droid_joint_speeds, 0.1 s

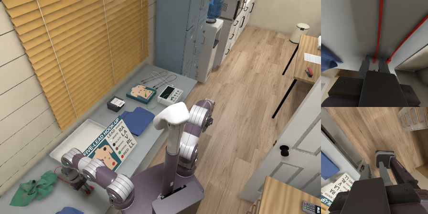R joints 55 -19 41 104 0 52 23, 229 -424 1179, 3 -3 -100, -98 -21 -2, 28. L joints 31 84 5 69 1 51 0, 353 359 797, -42 -26 -87, 52 -85 0, 28. Torso joints 824. Base. Camera -417 270 2253, 61 -36 -70, -47 -88 4

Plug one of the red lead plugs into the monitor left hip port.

[0.00, 0.00, 0.00, 0.00, 0.00, 0.00, 0.00, 0.70, -0.02, 0.00, 0.01, 0.01, 0.00, 0.00, 0.02, 1.00, 0.000, 0.000, 0.000, 0.00]
